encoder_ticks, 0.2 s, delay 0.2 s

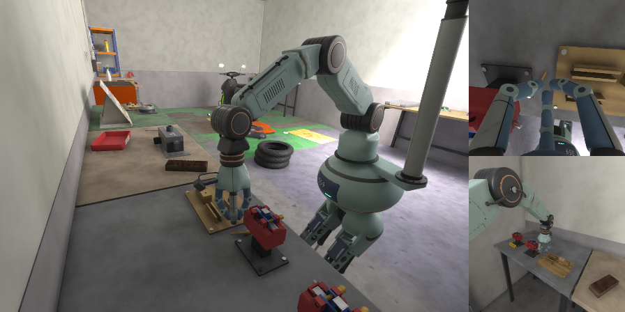R joints -24 45 70 3 59 123, 541 278 52, -5 9 -99, -19 -98 -8, 12, tips 0 -14 146, 12 6 146, -12 7 146. Torso joints 285. Base. Camera 658 754 428, -21 -90 -38, -98 21 4
1770,2562,2847,2085,2716,3452,12,0,-14,146,12,6,146,-12,7,146,285,0,0,2048

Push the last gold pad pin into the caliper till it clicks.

1766,2580,2854,2090,2692,3402,12,0,-15,146,13,7,147,-12,7,147,285,0,0,2048
